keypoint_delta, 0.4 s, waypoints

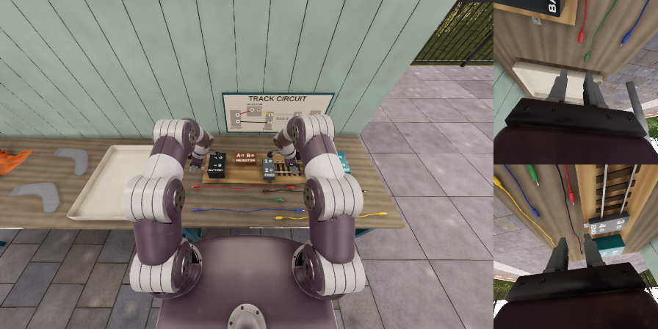R 245 712 495, 43 90 -2, 4 0 100, 32. L -271 714 502, -42 91 1, -1 0 -100, 32. Base. Camera 918, 0 81 59, 100 0 0

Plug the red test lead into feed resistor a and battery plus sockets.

R500602500 L499602500 B500500500
